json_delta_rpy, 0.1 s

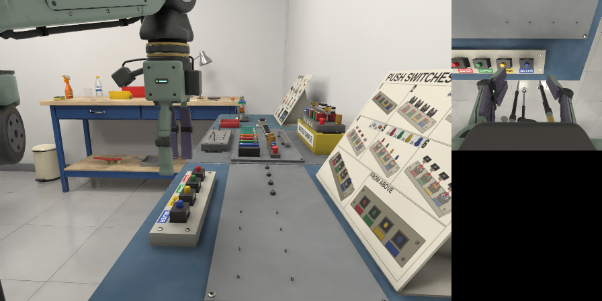R 547 -95 120, 0 0 -100, -27 -96 0, 75. Base. Camera 541 -551 246, 19 95 -25, 98 -20 0

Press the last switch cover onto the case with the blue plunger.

{"arm": {"position": {"x": -7.4, "y": 1.8, "z": 14.1}}}
